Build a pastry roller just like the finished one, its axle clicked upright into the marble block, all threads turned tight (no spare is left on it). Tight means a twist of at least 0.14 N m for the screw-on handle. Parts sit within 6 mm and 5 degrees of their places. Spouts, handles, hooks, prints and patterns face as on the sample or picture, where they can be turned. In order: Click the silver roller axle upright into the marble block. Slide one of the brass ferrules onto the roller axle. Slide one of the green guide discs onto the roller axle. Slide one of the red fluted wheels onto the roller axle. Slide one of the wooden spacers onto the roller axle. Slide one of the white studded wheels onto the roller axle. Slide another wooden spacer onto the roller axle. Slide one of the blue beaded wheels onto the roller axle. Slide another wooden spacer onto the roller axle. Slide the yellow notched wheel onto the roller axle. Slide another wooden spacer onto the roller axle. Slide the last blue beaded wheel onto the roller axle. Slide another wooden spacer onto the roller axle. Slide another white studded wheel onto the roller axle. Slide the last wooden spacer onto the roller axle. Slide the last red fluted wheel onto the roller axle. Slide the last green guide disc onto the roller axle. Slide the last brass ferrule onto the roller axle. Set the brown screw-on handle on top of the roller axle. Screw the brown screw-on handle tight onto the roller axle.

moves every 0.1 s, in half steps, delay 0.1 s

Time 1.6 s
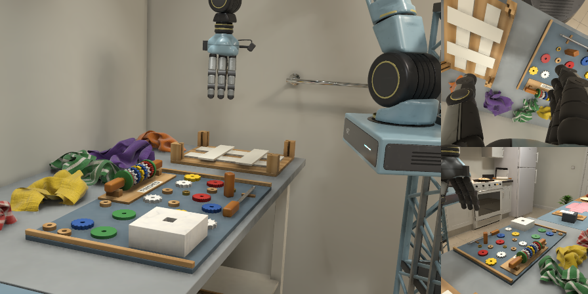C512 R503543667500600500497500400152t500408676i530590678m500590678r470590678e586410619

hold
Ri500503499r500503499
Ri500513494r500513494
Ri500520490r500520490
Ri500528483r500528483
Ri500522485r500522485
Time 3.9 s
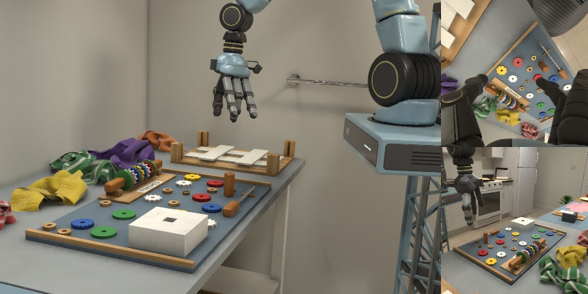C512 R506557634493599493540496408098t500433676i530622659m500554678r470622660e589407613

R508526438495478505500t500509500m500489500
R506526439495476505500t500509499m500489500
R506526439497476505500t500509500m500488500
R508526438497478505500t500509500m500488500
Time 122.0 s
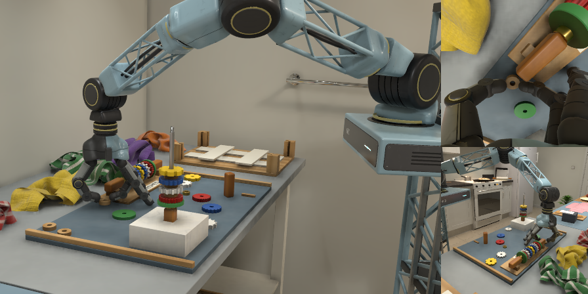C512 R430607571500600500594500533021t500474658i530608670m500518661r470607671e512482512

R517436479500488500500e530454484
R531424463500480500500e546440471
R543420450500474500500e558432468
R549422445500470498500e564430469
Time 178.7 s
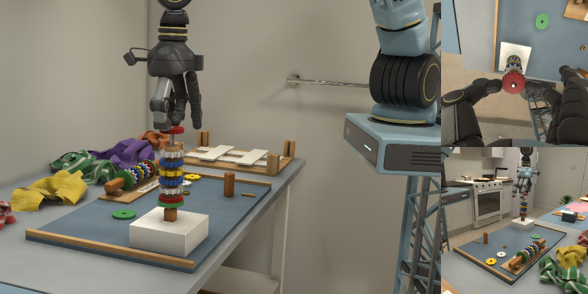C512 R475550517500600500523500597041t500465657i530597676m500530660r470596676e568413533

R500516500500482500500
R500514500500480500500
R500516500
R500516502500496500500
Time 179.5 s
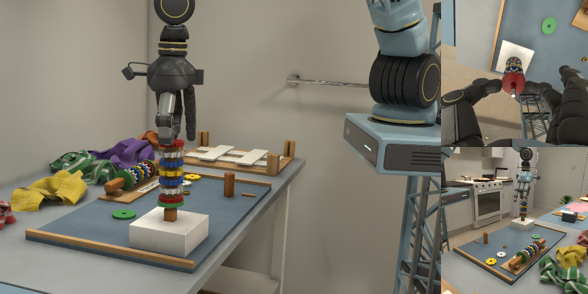C512 R475555517500600500509500600041t500465657i530597676m500530660r470596676e565415532

R500500500t500503499i500499500m500494498r500499500
R500498500t500501500m500498500r500499500
Rt500500501i500501500m500501500r500501500
R496498503t500499501i500501500r500501500
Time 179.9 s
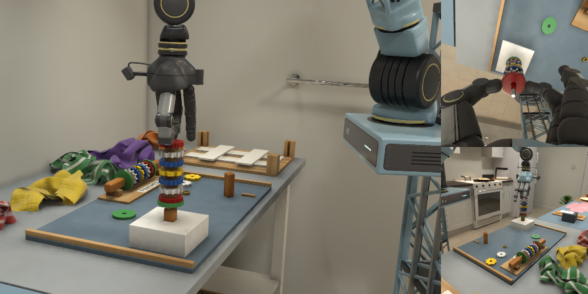C512 R475555517500600500509500600042t500465657i530596676m500530660r470595676e565415532

R482494502t500499502m500502500
R464490505t500496506i500509495m500506502r500509495
R445492512500502500500t500493510i500515491m500509507r500515491
R437500523500506500500t500493511i500520487m500510510r500520487
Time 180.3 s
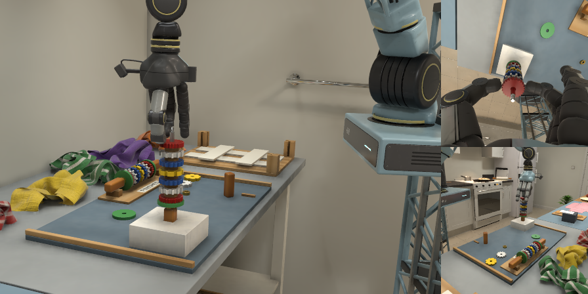C512 R470554518500600500509500600048t500462661i530602674m500533661r470600674e563416532

R444526536500510500500t500495507i500517488r500516489
R456552547500514500500t500496503i500512491r500513490
R465568553500518500500t500499499i500507494r500509493
R469574555500520502500t500501498
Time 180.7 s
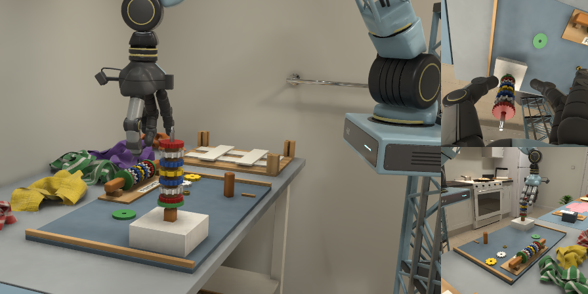C512 R459561526501600500518500598064t500455671i530622660m500542670r470620661e553422531

R472576558500520502500t500503497i500502498r500503497
R472576558500518502500t500502498i500503497r500501499
R472578556500518502500t500501499r500501499
R474576556500520502500i500504496e444548502
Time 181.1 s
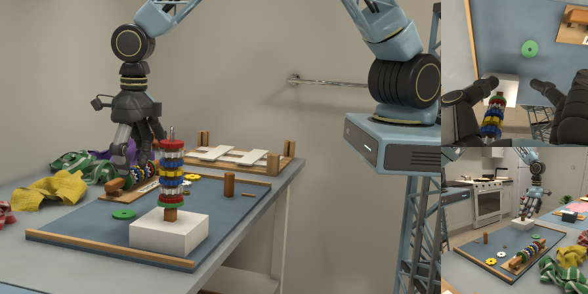C512 R452577538500600500532500595062t500457669i530622660m500542670r470624657e540431531

R472576556500520502500
R471574554500518502500
R478570543500514502500
R486562530500510500500i500503497
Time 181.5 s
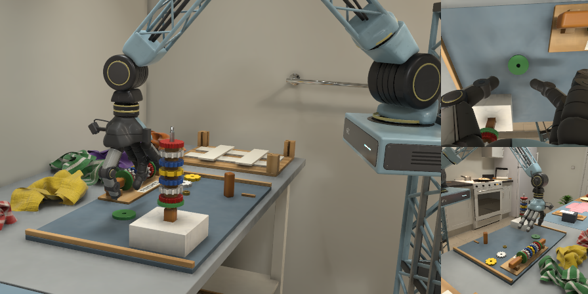C512 R446594550500600500545500589062t500457668i530622660m500542670r470625657e527442533

R492550515500506502500
R497536506
R500516502i500505496
R500504500500500500500
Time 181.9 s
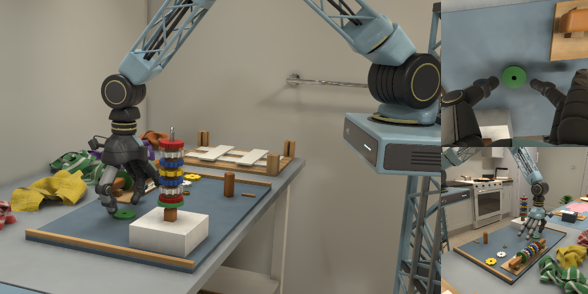C512 R444604553500600500548500588062t500457668i530621660m500542670r470625657e521449534

Ri500503497
hold
R502502500t500501497m500498497
R502516500t500505492m500494492
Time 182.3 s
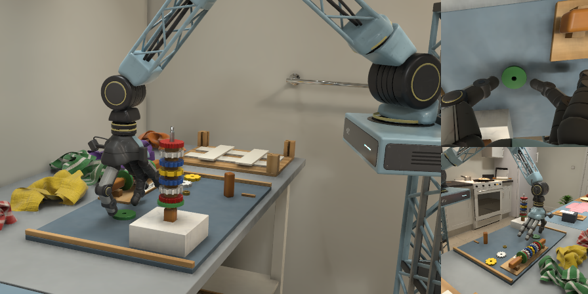C512 R444604553500600500548500588062t500457668i530625657m500542670r470625657e520449534

R502532500
R502530500m500495493
R502516500t500501497m500496496
R500506500t500500499m500496498
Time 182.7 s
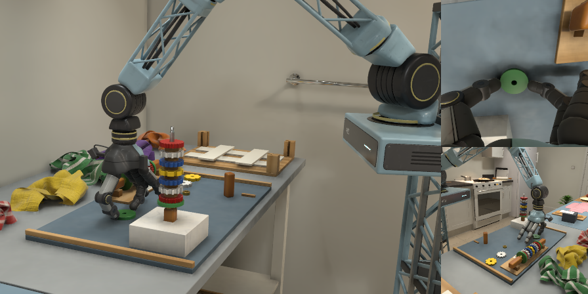C512 R445609553500600500548500588049t500462660i530625657m500535662r470625657e518452534

Rt500498505i500499501m500499500r500499501
R500502500t500500506i500495504m500496500r500495504
Ri500493506m500497500r500493506
R500502500t500504500i500492506m500494498r500492506
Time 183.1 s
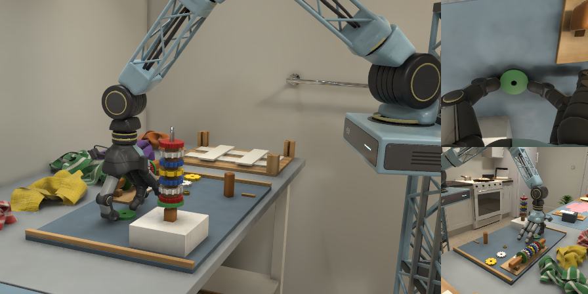C512 R445609553500600500548500588049t500461663i530622659m500534661r470622659e518452534

R500502500t500504498i500492506m500495498r500493505
R500498500i500492506r500493505
R500494500i500494505r500495504
R500488500i500495504r500495503
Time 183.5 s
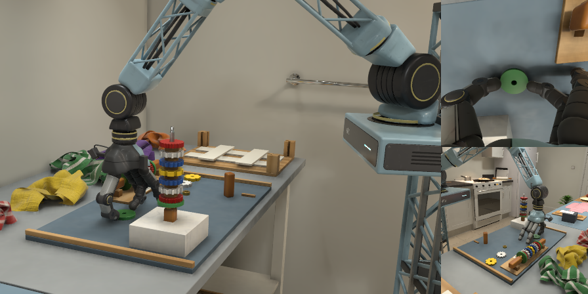C512 R445609553500600500548500588048t500462662i530613666m500533661r470613665e518452534

R502484502t500503497m500495499r500496503
R502470500t500504497i500499500m500495499r500496503
R503454495t500504497i500499500m500494499r500495503
R512432486500496500500t500505497i500497502m500492498r500493504
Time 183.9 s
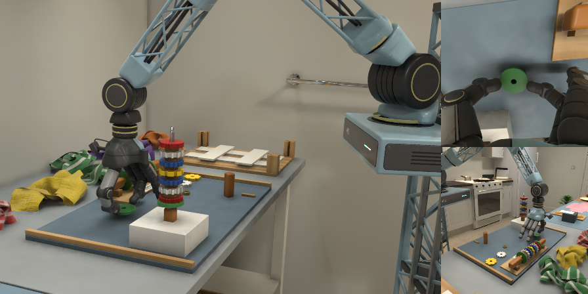C512 R445604552500600500548500588046t500463661i530609669m500533661r470609669e520450534

R523418475500494500500t500505497i500493504m500492498r500493504
R530408466500492500500i500492505r500492504
R535410461500490498500m500491497r500493504
R537412459500490498500i500495503r500494503
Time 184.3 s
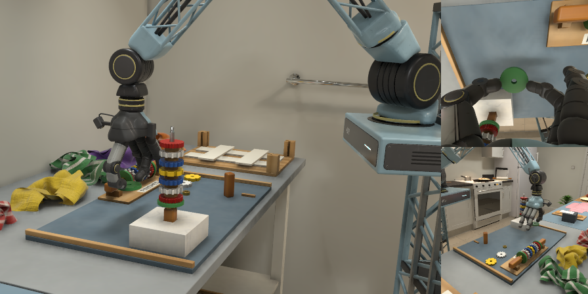C512 R450586547499600500544500590046t500463660i530602673m500533661r470600674e531438532

R537412459500490498500
R536410457500490500500
R537412459502490500500
R537412459502490498500
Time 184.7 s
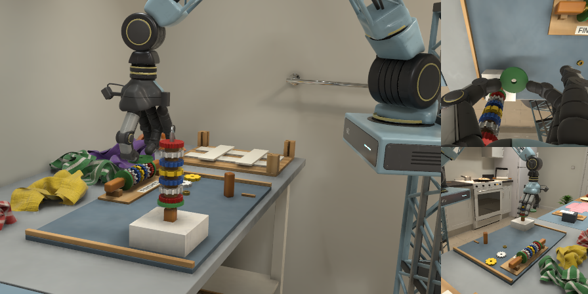C512 R458567538499600500537501593046t500463660i530599675m500532661r470596676e546426531

R537412459500490498500
R535412459500492498500
R537414459500492498500
R540428454500490498500
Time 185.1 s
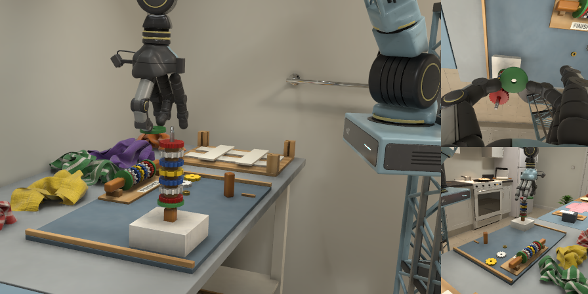C512 R466548529499600500531500595046t500463660i530598675m500532661r470595676e561416533

R542448454500490498500
R536480457500492498500
R529508464
R519524477500498500500
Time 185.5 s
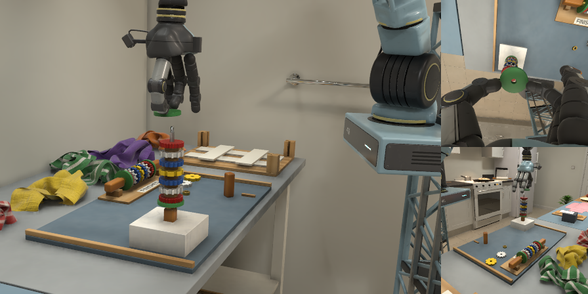C512 R474539519500600500525500597046t500463660i530598675m500532661r470595676e572410535

R509524491500498500500
R502514498
hold
hold
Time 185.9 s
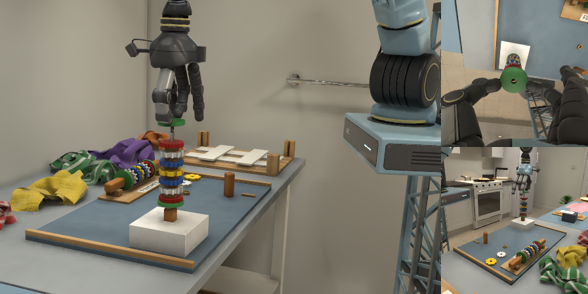C512 R476543517500600500524500597046t500463660i530598675m500532661r470595676e572411534

hold
R502500500
R504502497
R504506497
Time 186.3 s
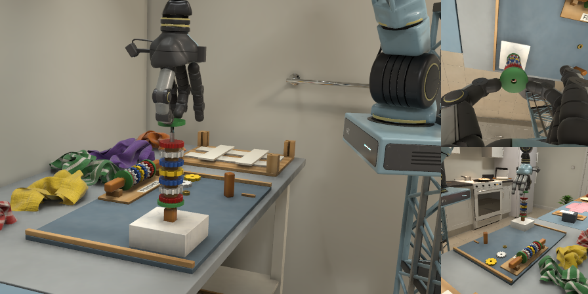C512 R476543517500600500524500597046t500463660i530598675m500532661r470595676e572411534

R502512500
R500518500
R500520500
R500524500
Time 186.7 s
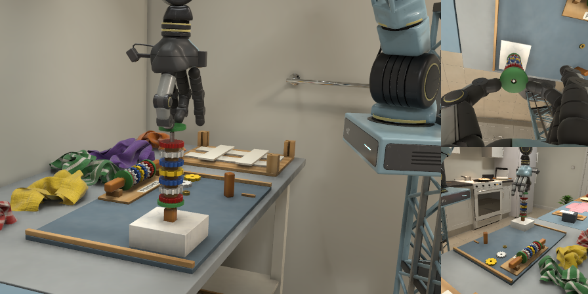C512 R477546517500600500524500597046t500463660i530598675m500532661r470595676e571412533

R500526502
R500526502
R500520500
R500510500
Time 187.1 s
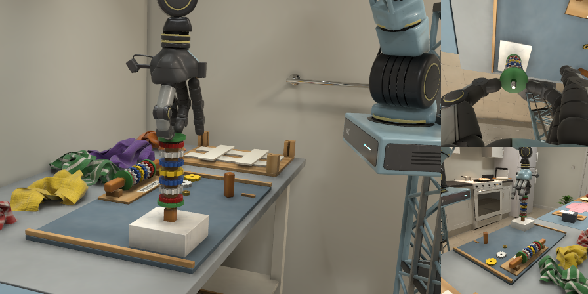C512 R477552517500600500524500597046t500463660i530598675m500532661r470595676e568413531

hold
hold
Rt500503499m500496499
R500498500t500501500m500499500
Rt500499501m500501500
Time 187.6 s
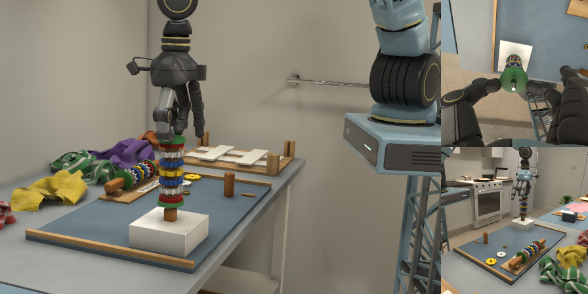C512 R477553517500600500524500597046t500463660i530598675m500532661r470595676e568414531

R498498500t500498502
R480494505t500498503m500502500
R459488512t500495507i500513492m500506505r500514492
R439484523t500495507i500516490m500507507r500517491
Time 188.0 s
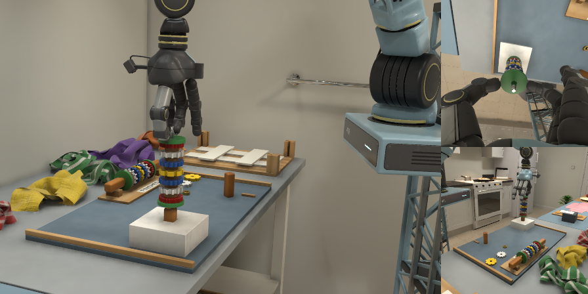C512 R474551517500600500524500597049t500461662i530599675m500534661r470596676e567414531

R430486532t500497503i500516490r500517490
R450502549500504500500t500501499i500514489r500516489
R479524566500506500500i500511491r500512490
R505540578498508502500t500501498i500505496m500499500r500509492
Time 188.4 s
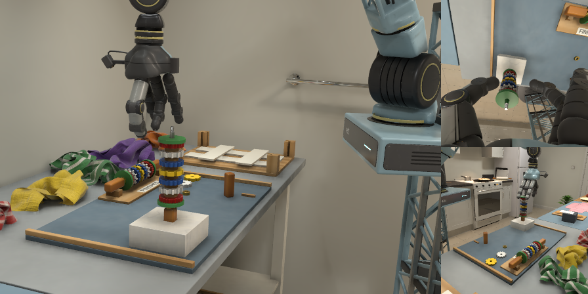C512 R462551526500600500525499597059t500458667i530618663m500540668r470618663e559418531

R518550584500510502500t500500499i500508493
R522556588500510500500i500505496
R522556588500510500500r500502499
R525556589500510500500
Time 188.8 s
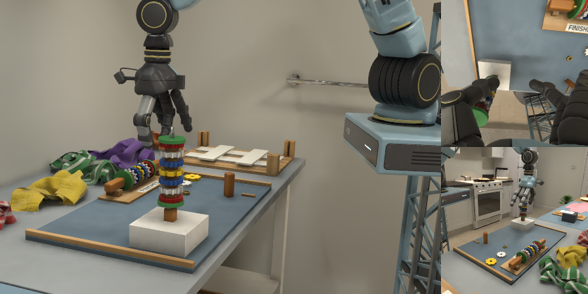C512 R465562544500600500532500595058t500458666i530624657m500540668r470624657e555418536

R525554589500508500500
R524554587502508500500
R522554588502510500500
R522554588500510500500
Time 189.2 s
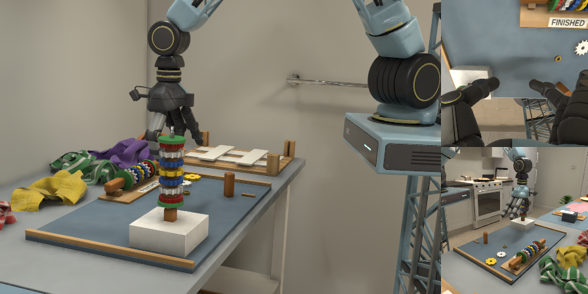C512 R470574563500600500538500593058t500458665i530624657m500540668r470625657e548420543

R522556588500510500500
R522554588500510502500
R524554587502510502500
R525554589502510500500
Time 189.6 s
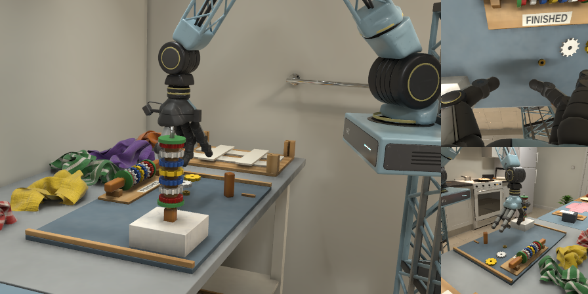C512 R475586582500600500545500589058t500458665i530624657m500540668r470625657e540424551

R522556584500508500500
R518556570500506500500
R515552552500506500500
R508546529
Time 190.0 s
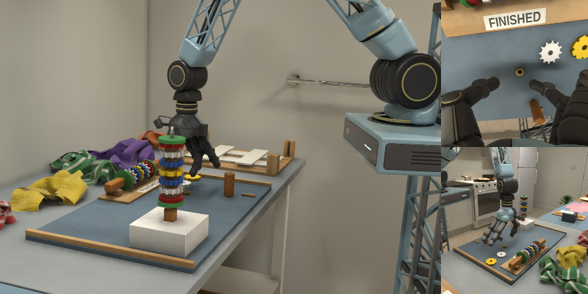C512 R479598599500600500550500587058t500458665i530624657m500540668r470625657e531430563

R504536512
R500518502
hold
hold
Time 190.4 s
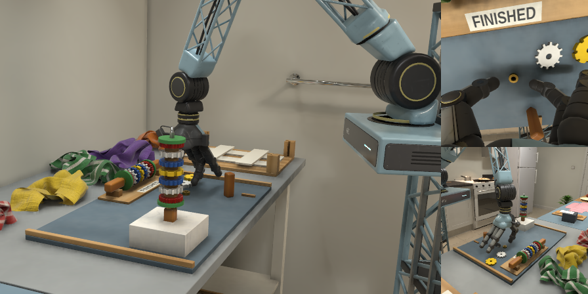C512 R480604601500600500551500586058t500458665i530624657m500540668r470625657e526434567

hold
R500504498t500501498m500498498
R500508498t500505493m500495493
R500512500m500496493
R500510500t500503495m500496495
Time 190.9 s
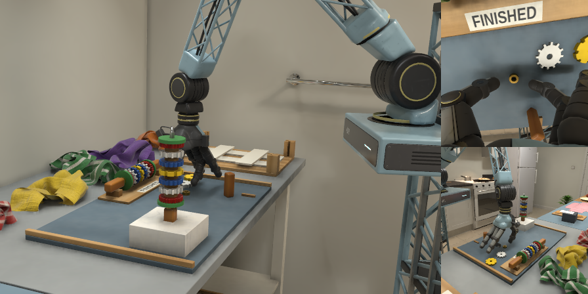C512 R480605601500600500551500586053t500460663i530624657m500537665r470625657e525435567

R502508500m500496498
R502508498t500501499m500496499
R500508500t500502500m500496499
R500508500t500503501m500495500
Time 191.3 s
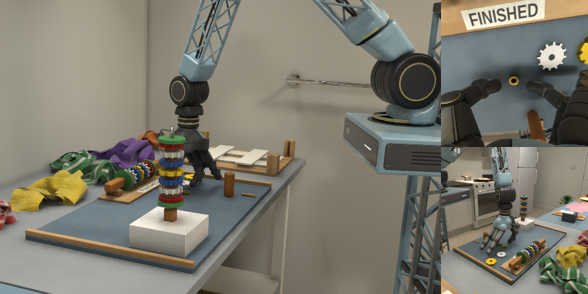C512 R480607601500600500551500586045t500464657i530624657m500532660r470625657e524436568

R500506502t500503501m500495500
R500506502m500495500
R500506500t500505500m500495500
R500504500t500506500m500495500
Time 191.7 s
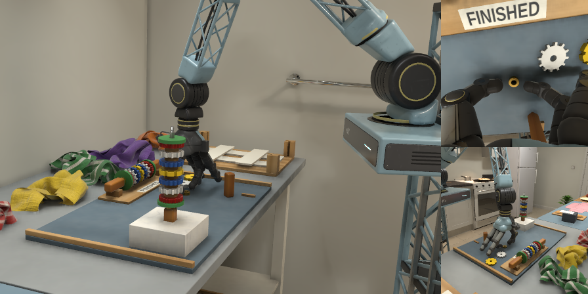C512 R480609601500600500551500586036t500467658i530624657m500526660r470625657e523437569

R500502500m500495500
R500502500t500504500m500495500
R500502500t500504500m500495500
R500502500t500504500m500495500
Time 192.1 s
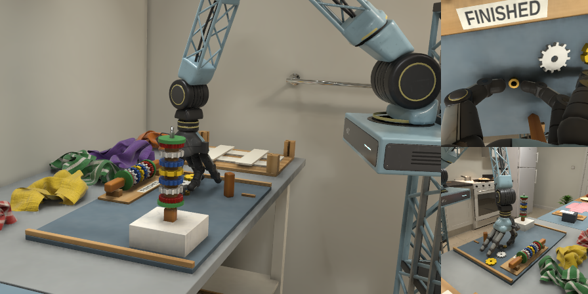C512 R480609601500600500551500586025t500472658i530624657m500521660r470625657e523438569

Rt500504500m500495500
Rt500505499m500495500
Rt500505499m500501500
R500496500t500501499m500498499
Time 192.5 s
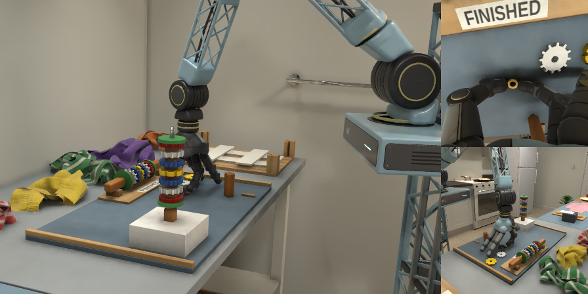C512 R480610601500600500551500586017t500476659i530624657m500516660r470625657e523438569

R500494500t500502498i500496503m500495497r500496503
R500492500i500493506m500494497r500492507
R500488500t500503499i500493506m500494498r500492506
R500484500i500492506r500492506
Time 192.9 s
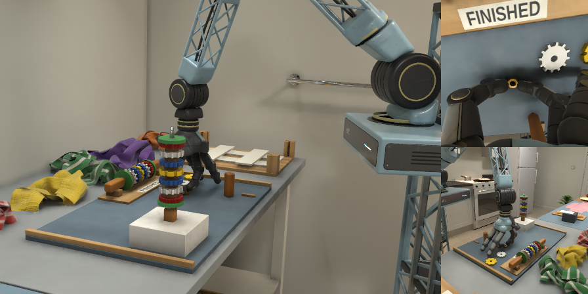C512 R480608601500600500551500586014t500477658i530620661m500514659r470620661e524437568

R502470498i500492506r500492506
R501456492t500504498i500492506r500492505
R498440470500498500500i500492505r500492505
R497430450500494500500r500493504
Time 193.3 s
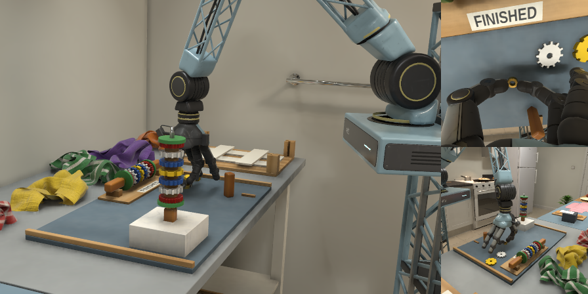C512 R480602600500600500551500586014t500477658i530612667m500514660r470611668e527433566

R496428430500492500500i500497502r500493504
R497430422502492500500i500496502r500494503
R495434418502492498500
R495434418500492498500
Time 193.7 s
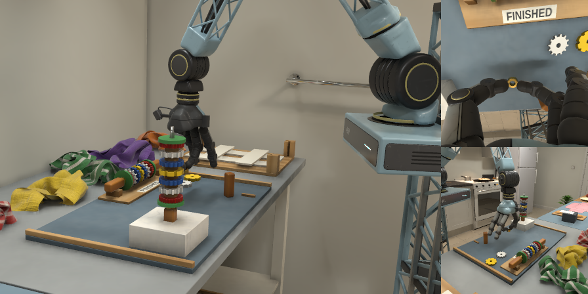C512 R479587587499600500547500588014t500477658i530606671m500514660r470602672e539424555

R495434420500492500500i500497501r500499501
R497432420500490500500
R496432416498490498500
R495434418498492498500
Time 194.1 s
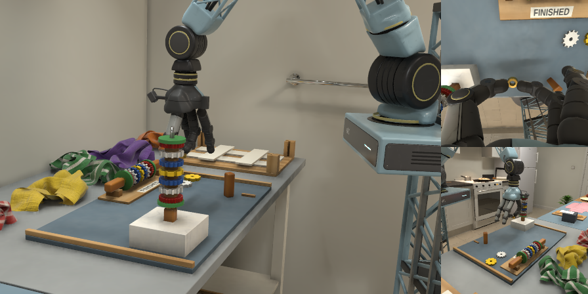C512 R479573569499600501541500591014t500477658i530601673m500514660r470601674e552417546

R495434420500492500500
R495432418500492500500
R497434420500492498500
R495434420500490498500
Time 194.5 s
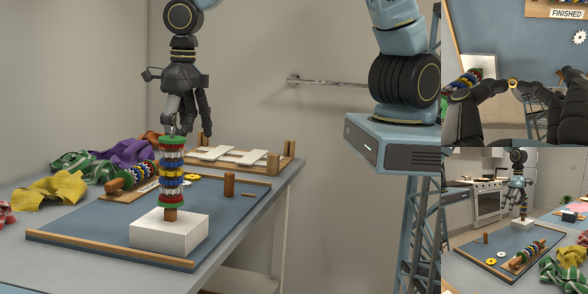C512 R478558551499600500535500594014t500477658i530600673m500514660r470600674e564412542

R495434418500490500500
R497434418498492500500
R495446418498492500500
R495462420500492498500
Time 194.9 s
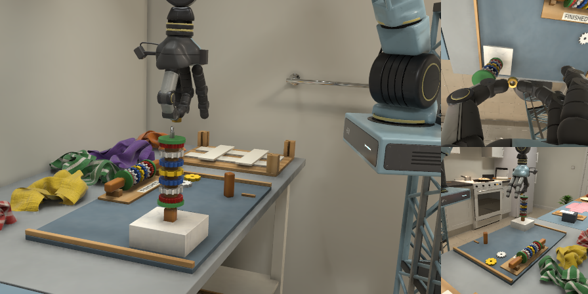C512 R477544534500600500529500596014t500477658i530600673m500514660r470600674e572409540

R497488432500494498500
R497512448498496500500
R498522470498496500500
R498522486
